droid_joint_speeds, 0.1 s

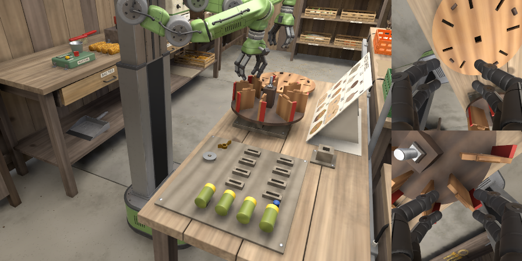R joints -34 -26 76 59 126 146 -73, 376 27 996, -7 4 -100, -63 -78 2, 50, tips 18 -33 146, 18 33 147, -18 33 147, -18 -32 147. L joints 40 -12 78 44 116 158 -127, 401 443 1026, -5 -13 -99, 94 -35 0, 50, tips 18 33 147, 18 -33 147, -18 -33 147, -18 33 147. Torso joints 823. Base. Camera 680 -1100 1414, -37 77 -52, 90 44 1

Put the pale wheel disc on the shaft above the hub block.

[0.06, 0.09, -0.12, 0.11, 0.00, 0.11, 0.55, 0.60, 0.000, 0.000, 0.000, 0.000, 0.000, 0.000, 0.000, 0.000, 0.000, 0.000, 0.000, 0.000, 0.00, 0.00, 0.00, 0.00, 0.00, 0.00, 0.00, 0.60, 0.000, 0.000, 0.000, 0.000, 0.000, 0.000, 0.000, 0.000, 0.000, 0.000, 0.000, 0.000, 0.000, 0.000, 0.000, 0.00]
